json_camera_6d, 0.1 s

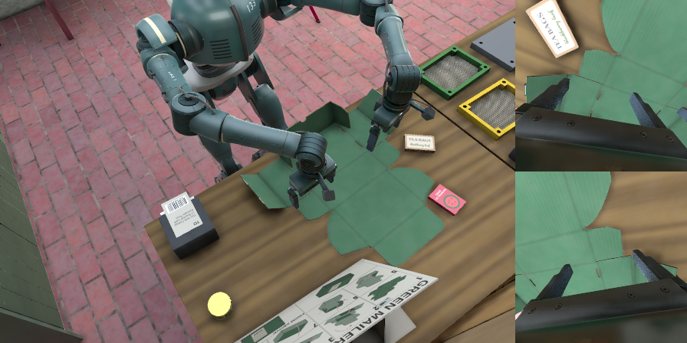R 149 52 1006, 14 48 87, -80 57 -18, 110. L 356 -105 1059, 4 55 83, -71 60 -37, 110. Base. Camera 957, -9 -53 -84
{"right": {"position": [0.149, 0.052, 1.006], "rotation": [0.582, 0.667, -0.465, -0.800, 0.571, -0.183], "gripper": 0.110}, "left": {"position": [0.356, -0.105, 1.059], "rotation": [0.701, 0.577, -0.419, -0.712, 0.600, -0.366], "gripper": 0.110}, "base": [0.000, 0.000, 0.000]}

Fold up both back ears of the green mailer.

{"right": {"position": [0.151, 0.062, 1.016], "rotation": [0.584, 0.663, -0.468, -0.800, 0.569, -0.192], "gripper": 0.110}, "left": {"position": [0.366, -0.082, 1.080], "rotation": [0.594, 0.648, -0.476, -0.803, 0.515, -0.301], "gripper": 0.110}, "base": [0.000, 0.000, 0.000]}
